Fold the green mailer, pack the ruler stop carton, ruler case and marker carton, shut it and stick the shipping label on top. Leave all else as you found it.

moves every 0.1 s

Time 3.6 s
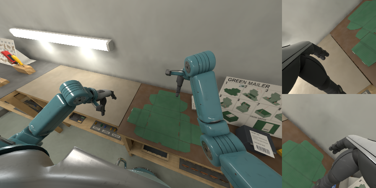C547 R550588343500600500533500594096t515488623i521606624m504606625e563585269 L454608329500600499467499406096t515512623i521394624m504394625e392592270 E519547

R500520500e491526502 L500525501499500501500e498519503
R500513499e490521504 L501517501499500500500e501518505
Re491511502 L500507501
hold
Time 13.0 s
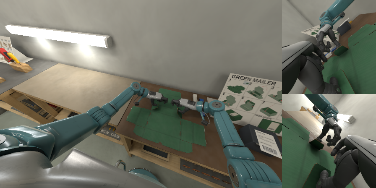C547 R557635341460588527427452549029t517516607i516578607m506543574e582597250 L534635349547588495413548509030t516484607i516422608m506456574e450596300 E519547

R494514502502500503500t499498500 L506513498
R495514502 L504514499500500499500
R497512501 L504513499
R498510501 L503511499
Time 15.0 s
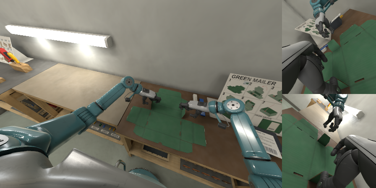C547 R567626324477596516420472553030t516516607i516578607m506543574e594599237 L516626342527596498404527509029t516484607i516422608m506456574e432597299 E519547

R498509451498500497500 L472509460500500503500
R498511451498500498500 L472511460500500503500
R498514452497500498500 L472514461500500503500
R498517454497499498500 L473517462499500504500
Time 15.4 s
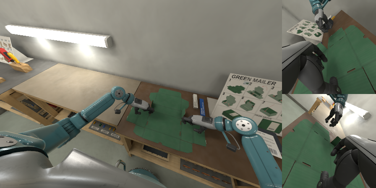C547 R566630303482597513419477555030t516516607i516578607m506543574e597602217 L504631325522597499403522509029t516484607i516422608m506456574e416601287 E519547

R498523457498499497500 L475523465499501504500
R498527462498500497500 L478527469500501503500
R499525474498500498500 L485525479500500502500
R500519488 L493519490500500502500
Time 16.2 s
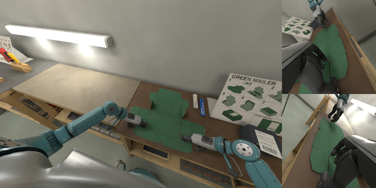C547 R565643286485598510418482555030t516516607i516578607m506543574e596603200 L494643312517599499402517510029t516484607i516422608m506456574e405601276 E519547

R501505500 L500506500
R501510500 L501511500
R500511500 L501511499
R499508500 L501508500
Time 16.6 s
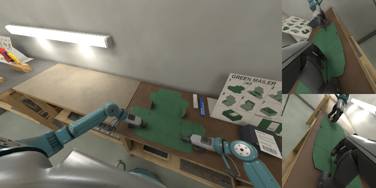C547 R566646286485598510418482555030t516516607i516578607m506543574e595603200 L494647312517599499402517510029t516484607i516422608m506456574e406602275 E519547

R497505501 L503504499
R494503502 L505502498
R493502502 L507502498t500501500
R494502502t501500500 L506501498
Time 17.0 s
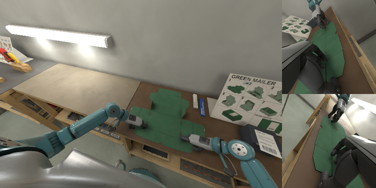C547 R565647287486599510418483555030t515515607i516578607m506543574e595604201 L495647312516599499402516510030t516484607i516422608m506456574e407602275 E519547

R494499501 L505499498
R495496501 L504496498
R495493501500500501500 L504492498t500497499
R494489502t502503498 L505489498
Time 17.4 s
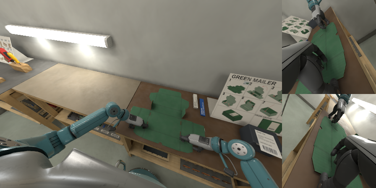C547 R564646287486599510418483554032t515513608i516578607m506543574e595604201 L496646311516599499402516510032t515487608i516422608m506456574e407602275 E519547

R493486502t502504498 L507486497
R491485503 L509485497t501495498
R488485504t502505497 L512484496
R485485504t502506497 L515485494t501494497
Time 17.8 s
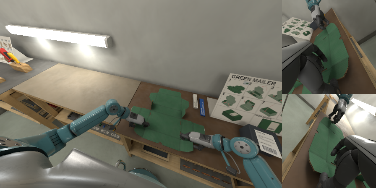C547 R562639288487599510418484554032t516513608i516578607m506543574e596603203 L497640311516599499402516510032t515487608i516422608m506456574e408602278 E519547

R482487505t501506497 L518486493t501494497
R480490506500500502500e490507508 L520489493499500498500t501494498
R479492507502500506500t501503498 L521492492499500494500t501496498
R479495507505500509500t501501499 L521495493498500490500
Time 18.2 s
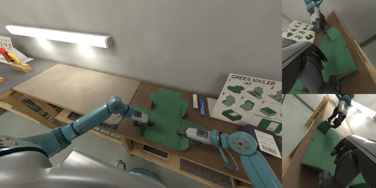C547 R556633290484598511418481554025t516520605i516578607m506543574e594605206 L504633309519598499402519510026t516480605i516422608m506456574e412603279 E519547

R479498507506500510500t501499500 L520499493498500488500
R480501507506500511500t500497501 L519502493499500488500t500503501
R482502507507501510500t500496501 L517505494499499489500t500504502
R484505505507501509500t499496501 L517505494499499489500t500504501
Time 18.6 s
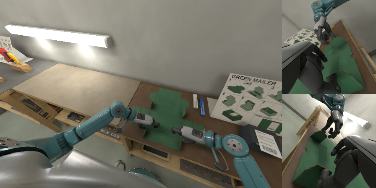C547 R547632293471594520422465552027t517519606i516578607m506543574e588608204 L513632305534594497407535509027t517481606i516422608m506456574e414606275 E519547

R485506504506500509500 L515506494499500489500t500504501
R487507504505500508500t499497500 L513506495499500490500
R490509503504500507500 L510509497499500492500t499502500
R492512502503500505500 L508512497500500494500
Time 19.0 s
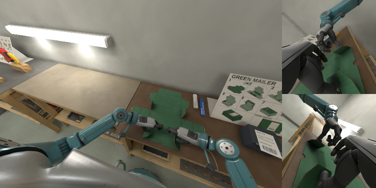C547 R541635295460588527427452549030t516516607i516578607m506543574e583610203 L519635303547588496412547508030t517484607i516422608m506456574e416608270 E519547

R494514502502500503500 L506514498500500496500t499501500
R495514501 L504514498
R497512501t500499500 L503512499
R498510501 L502510499
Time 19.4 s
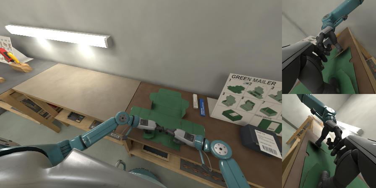C547 R539641296457586528428449548030t516516607i516578607m506543574e580611203 L521641302550586495414550508030t516485607i516422608m506456574e418610268 E519547

R499506501 L501506499
L500502500
R501495500 L499495500
R502489499 L498488501t501500500
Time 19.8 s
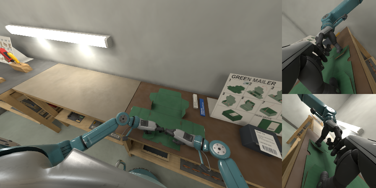C547 R539641296458586528428449548030t516515607i516578607m506543574e580611203 L521641302550586495414550508030t515485607i516423608m506456574e418610268 E519547

R506483498499500498500t500500499 L494483503500500502500
R510482497498500496500 L491482504500500505500
R513484497496500493500 L488484505501500508500
R515488496494500491500 L486488505501500511500t500499500
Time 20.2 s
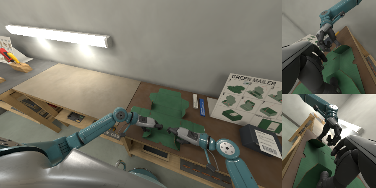C547 R543634295463590525425455550030t516516607i516578607m506543574e585609203 L517634304544590496411544509030t516485607i516422608m506456574e415607272 E519547

R516491495493500491500t500501500 L484491506501500512500
R517493494494500491500t500501500e513494504 L483493506501500511500
R516490495t500499500 L484490506
R512485498498499498500t500499500 L487486506500499502500
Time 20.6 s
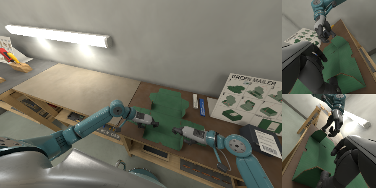C547 R550630292474595518421468553029t516517607i516578607m506543574e591606204 L509630306531595498405531509030t516484607i516422608m506456574e412604277 E519547

R505483508497498496500 L487484512502494502500
R499484521496497493500 L485486521505489504500e493496499
R496497529496496492500 L481492527506486505500e492497497
R495510532495495492500 L479499530506485505500e491498496
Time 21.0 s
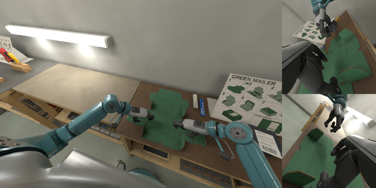C547 R551625299481598512417478551030t516516607i516578607m506543574e594604217 L503625315526596507403526497029t516484607i516422608m506456574e408602277 E519547

R496521529495495491500 L479505530507485504500
R497527525496496491500 L479508530507485504500
R497532519496496491500 L479510529507485505500
R497533514496496492500 L479513529507485505500
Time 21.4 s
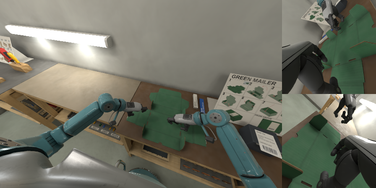C547 R550636310494600504411493546030t516516607i516578607m506543574e590603231 L493628328516596521405521478029t516484607i516422608m506456574e405602275 E519547

R499526508497497494500 L480516528507485505500
R500516503498498496500 L481519526506485505500
R500508500 L483523523506485505500
L486526519507486504500
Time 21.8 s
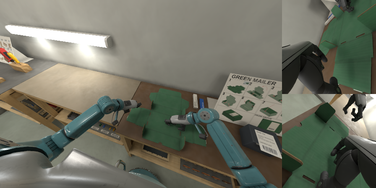C547 R550644312500600500410500543030t516516607i516578607m506543574e588603235 L485636340504595532410517459029t516484607i516422608m506456574e407604270 E519547

L491522512506489503500
L496515505503493503500
L499507501502496502500
hold
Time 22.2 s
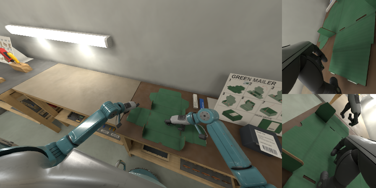C547 R550645311500600500410500543030t516516607i516578607m506543574e588603235 L482642344496593537415517450029t516484607i516422608m506456574e411608265 E519547

L500500500
hold
Rt499497503i499503504 L500501500
R500503500t499495506i499505507 L500506500
R500507500 L500512501
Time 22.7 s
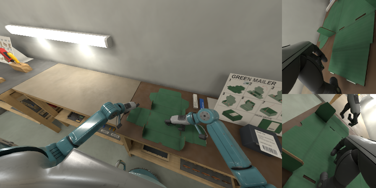C547 R550645311500600500410500543034t515513610i515581611m506543574e588603235 L482643344496592538415517450029t516484607i516422608m506456574e411608265 E519547

R499508500 L500512501
R499507500 L501509500
R500510500t500500501 L504505499
R500513499t499500502 L506502498
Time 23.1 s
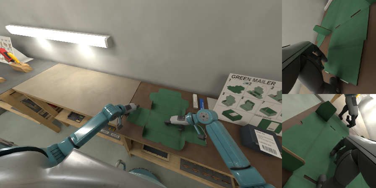C547 R550646312500600501410499543037t515511612i515581613m506543574e587603236 L482647344496592538415517450029t515484607i516422608m506456574e413609265 E519547

R500513499t500500502 L508502498
Ri500502502 L508502499
R501513499499500500500t500500503 L507499499
Ri499503502 L505496500t504499500
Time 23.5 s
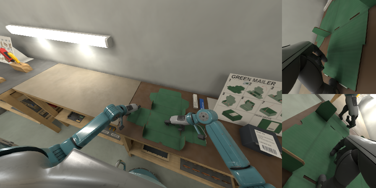C547 R550646312500600501410500543037t515510612i516581613m506543574e588603236 L484647343495592538415516450031t513485608i516422608m506456574e415609265 E519547

Ri499504502 L505494500t504499499
Rt499501503i499505502 L505492499
R501514499i499505502 L506492499499501499500t505498498
Ri499506502 L507492499498502499500t506498498
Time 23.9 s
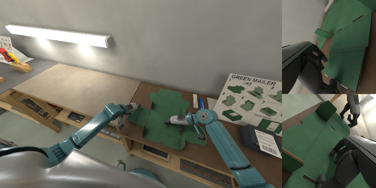C547 R550646312501600501410500543037t515510613i516581614m506543574e588603236 L485644343496592538415516451031t513485608i516422608m506456574e414609265 E519547

L507492498498503499500
Rt499501502 L509492497497504499500t507497498
Ri498507502 L510492497496505499500t507497497
Rt499502502 L511492496495506498500t508497497
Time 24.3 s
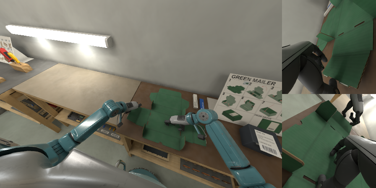C547 R550646312501600501410500543037t515510613i516581614m506543574e588603236 L486641343498594535412515455030t513485607i516422608m506456574e412607270 E519547

Ri498508502 L512492496495506498500
L513494495494507499500t508498498
Rt499503502i498509503 L514495495493508499500t509498498
L515496494493508499500e505498512
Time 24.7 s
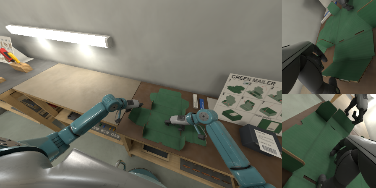C547 R550646312500600501410500543037t515511613i515581614m506543574e588603236 L488636342502596528407512464029t514483607i516422608m506456574e411604276 E519547

Rt499503501 L515498493493508499500e507499510
Ri499510502 L516500493493509499500t508500498
L515503493492510500500
L515504492492510501500t507503500
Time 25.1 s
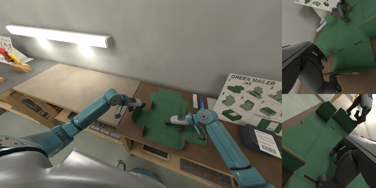C547 R550646312500600501410499543036t515512613i515582614m506543574e588603236 L493633339505598519403510476025t518479605i516422608m506456574e413602283 E519547

L515504492492510501500t505505500
Rt499502501i498510502 L515503492492510501500t504506501
L515505495493509501500t503507501
L516507497493509501500
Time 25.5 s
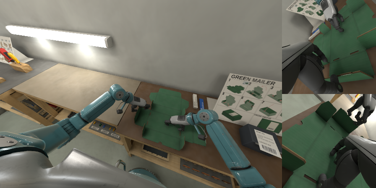C547 R550646312499600501410499543036t515512613i515582614m506543574e588603236 L499632336505600509401506489027t520482606i516422608m506456574e418601289 E519547

L516510498493509502500t501506500
L515513499494508501500
L514511500497505495500t500504500
L512507499499501491500t499502499
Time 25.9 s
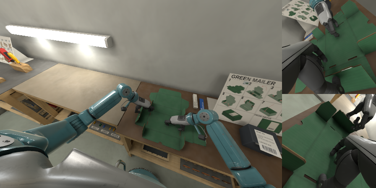C547 R550646312499600501410499543036t515512612i515582614m506543574e588603235 L505636335506600500400506500032t522486607i516422608m506456574e425600293 E519547

L510509498500500489500t498501499
Rt499501501 L510512498500500488500t497500499
Ri498511502 L509514498500500489500t496500499
Ri498511501 L507514499500500492500t495499498
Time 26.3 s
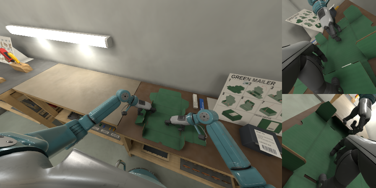C547 R550646312499600501410499543036t515512612i515582614m506543574e588603236 L510640333522598500402522500032t519486608i516422608m506456574e425604288 E519547

L505514500
L504515501t497499498
Rt499501501 L503513501
L501512501
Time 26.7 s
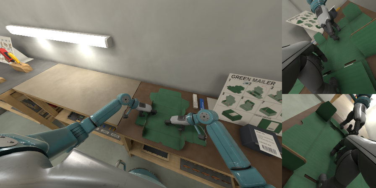C547 R550646312499600501410499543037t515512612i515584614m506543574e588603236 L512645333525597500403525500029t515484607i516422608m506456574e426605286 E519547

Ri499509502 L500510501
L500507502
L499500502
L497490503
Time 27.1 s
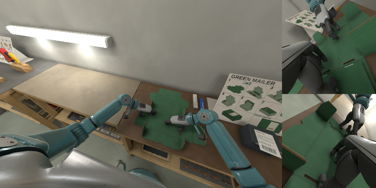C547 R550646312499600501410499543037t515512612i515584614m506543574e588603236 L512645333524597501403524500029t515483606i516422608m506456574e426605286 E519547

Ri499508502 L494483504500500504500t500503500
L491483505500500509500
L486486507499500513500t501503500
L481490509499500514500t501502499
